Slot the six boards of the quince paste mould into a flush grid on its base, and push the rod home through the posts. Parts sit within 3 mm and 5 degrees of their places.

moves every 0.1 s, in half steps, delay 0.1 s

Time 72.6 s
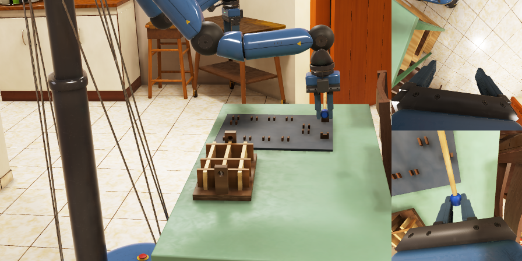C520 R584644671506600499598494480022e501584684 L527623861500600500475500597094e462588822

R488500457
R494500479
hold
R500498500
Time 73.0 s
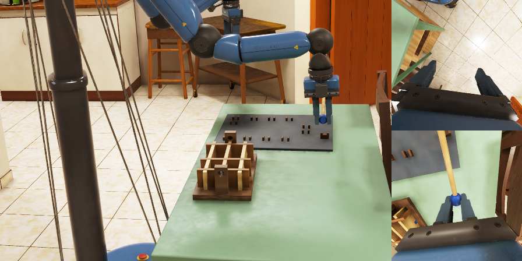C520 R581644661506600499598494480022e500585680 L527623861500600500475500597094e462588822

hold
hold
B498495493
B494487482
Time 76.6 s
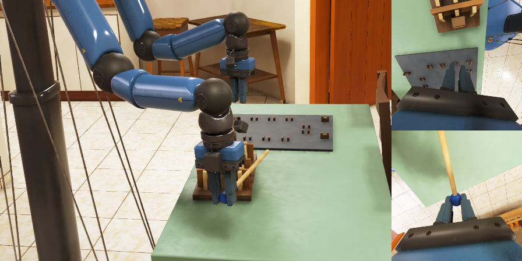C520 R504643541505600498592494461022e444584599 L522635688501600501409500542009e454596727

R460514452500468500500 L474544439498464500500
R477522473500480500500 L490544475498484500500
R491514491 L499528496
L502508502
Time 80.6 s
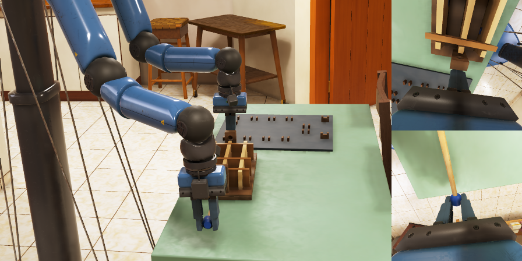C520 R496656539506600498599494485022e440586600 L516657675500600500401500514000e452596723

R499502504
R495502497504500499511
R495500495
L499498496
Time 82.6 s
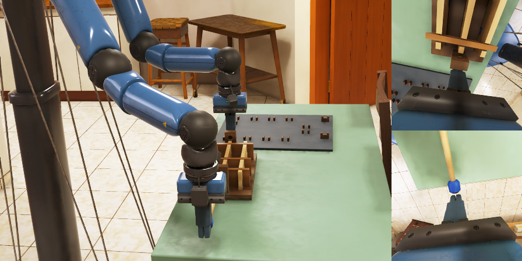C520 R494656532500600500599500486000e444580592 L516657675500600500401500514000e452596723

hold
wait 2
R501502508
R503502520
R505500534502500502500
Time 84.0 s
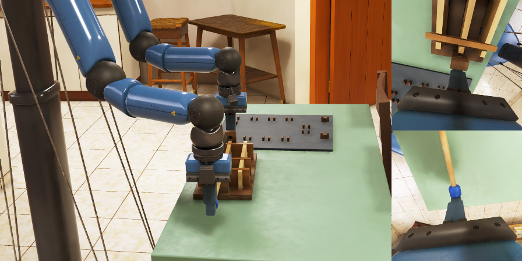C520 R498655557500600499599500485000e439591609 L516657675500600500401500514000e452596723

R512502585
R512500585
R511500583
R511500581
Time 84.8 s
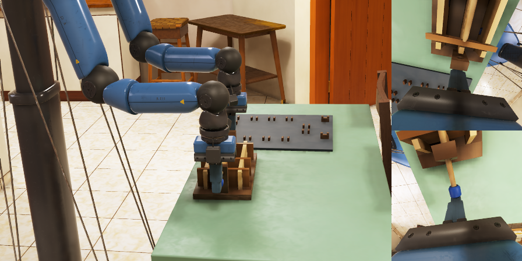C520 R502656585499600499599500485000e432597623 L516657675500600500401500514000e452596724

R503498518
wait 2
R502498512
R503498516
R503498520
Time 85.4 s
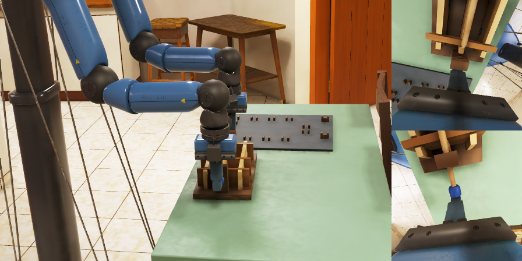C520 R502656587499600499599501485000e432597624 L516657675500600500401500514000e452596724

R502498522
R502498524
R504498524
R503498522
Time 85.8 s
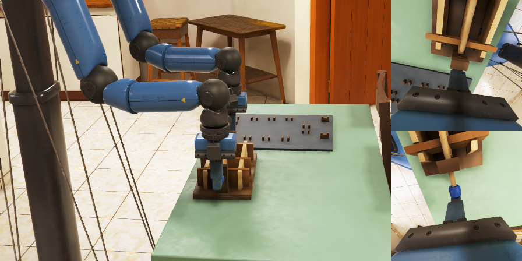C520 R503656589499600499599501485000e431597625 L516657675500600500401500514000e452596724

R503498522
R503498522
R505498521
R505498521
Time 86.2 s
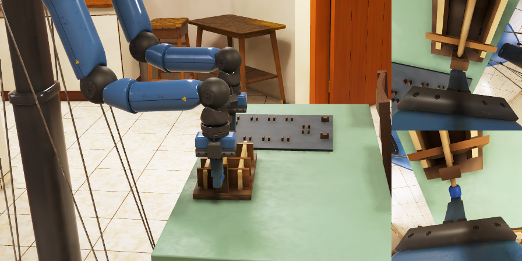C520 R503656591499600499599501485000e431597626 L516657675500600500401500514000e452596724

R503498522
R503498522
R503498522
R504498524
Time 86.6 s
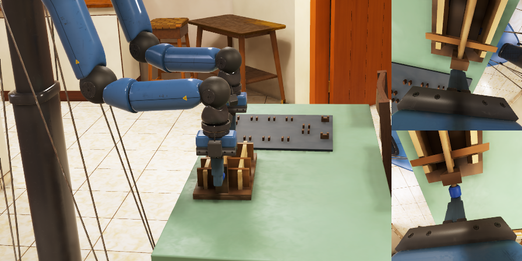C520 R503656594499600499599501485000e431597627 L516657675500600501401500514000e452596724

R504498524
R503498520
R503498518
hold
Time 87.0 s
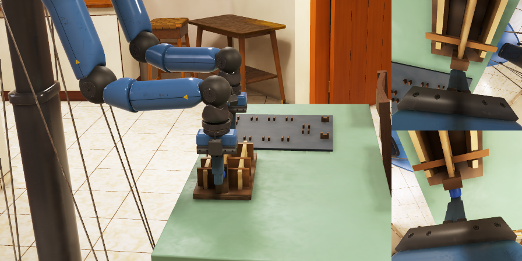C520 R504656596499600499599501485000e430598627 L516657675500600501401500514000e452596724

hold
R498500498 L499498496
R494498485 L498494502
R495482481 L499478506
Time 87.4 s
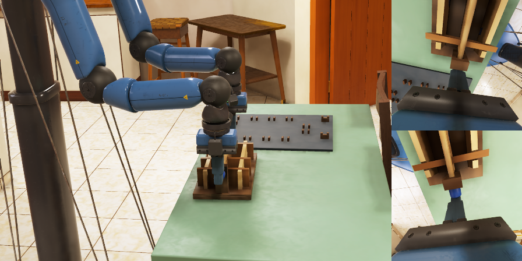C520 R503656595499600500599501486000e430598627 L516657675500600500401500514000e452596724

R495462483 L498462511
R482450477 L490446524
R466448467500500500540 L478442542502498500540
R449462460500500500540 L465458558502498500540
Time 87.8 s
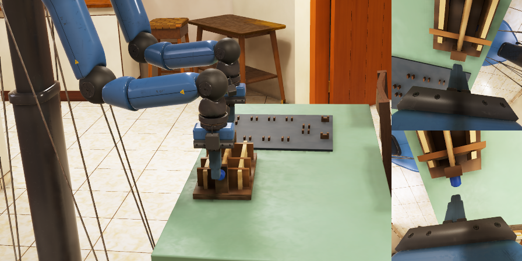C520 R501649591500600501599500486000e430598626 L515649678500600500401500514000e451597726

R441478459500500500540 L456478566500500500540
R452490467500500500540 L462490555500500500540
R468494477498500500540 L475496536500500500540
R486498486498500500540 L489498518502500502540
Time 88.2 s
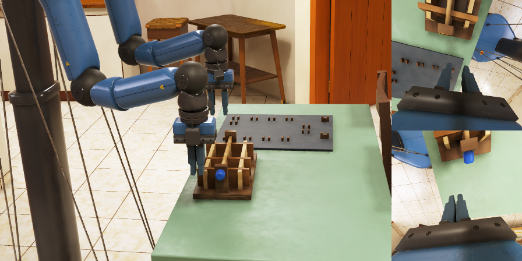C520 R490643583500600501599500486014e425599625 L507642690501600500401501513035e441600734

R497502494500500502540 L499500504502500502540
R502502500500500502540 L502500500500500500531
R500500500500500500536
hold
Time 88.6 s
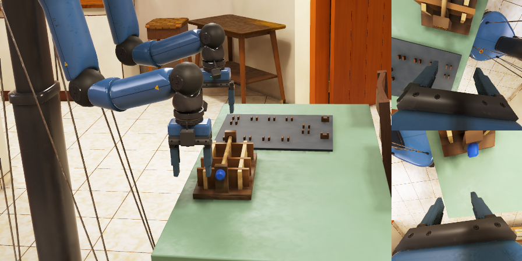C520 R488643581500600501599500486072e424599625 L506642693500600500401500514092e439600735

R498498502 L498500500
hold
hold
hold
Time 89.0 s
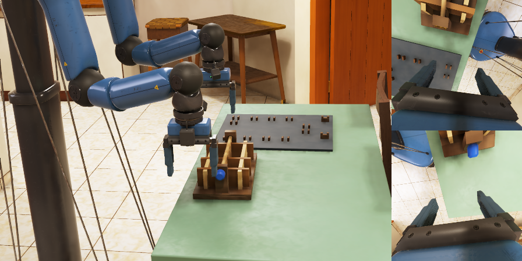C520 R488643581500600501599500486093e424599625 L505642693500600500401500514094e439600735

hold
hold
hold
R500498502
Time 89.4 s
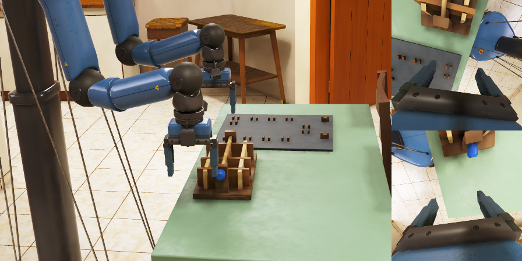C520 R488643581500600501599500486093e424599625 L505642693500600500401500514094e439600735

hold
hold
hold
hold
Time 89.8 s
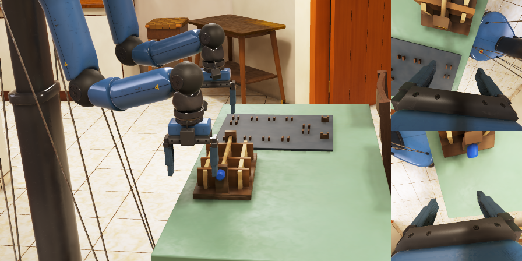C520 R488643581500600501599500486093e424599625 L505642693500600500401500514094e439600735

hold
hold
hold
hold
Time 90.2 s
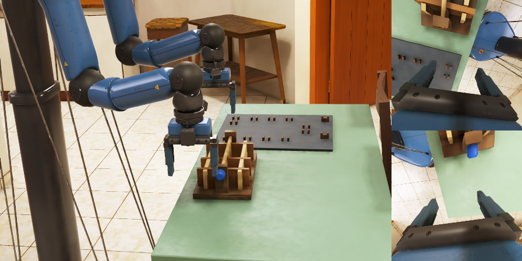C520 R488643581500600501599500486093e424599625 L505642693500600500401500514094e439600735

done
